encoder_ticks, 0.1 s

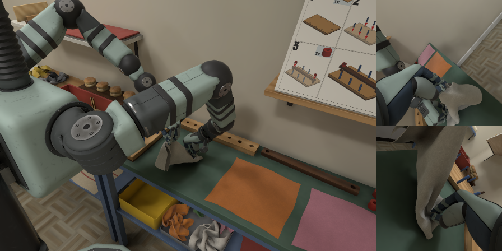R joints 108 21 8 86 -25 -30 -95, 488 -173 14, 1 1 -100, 1 100 1, 0, tips 13 30 104, 18 39 104, 6 38 105, -11 38 103. L joints 125 -6 52 102 6 -11 -61, 367 -160 159, -1 0 -100, 0 100 0, 0, tips 14 -39 101, 19 -46 107, 3 -44 104, -11 -38 102. Torso joints 721. Base. Camera -156 -570 694, 69 44 -58, 55 -84 2
3280,2290,2135,3027,1759,1709,964,0,13,30,104,18,39,104,6,38,105,-11,38,103,3470,1976,2635,3213,2119,1925,1359,0,14,-39,101,19,-46,107,3,-44,104,-11,-38,102,721,0,0,2048

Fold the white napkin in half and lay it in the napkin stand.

3292,2289,2137,3025,1761,1699,972,0,16,52,94,16,24,96,4,31,101,-11,39,103,3471,1976,2635,3214,2119,1926,1359,0,17,-59,90,15,-22,95,4,-36,100,-11,-38,102,721,0,0,2048
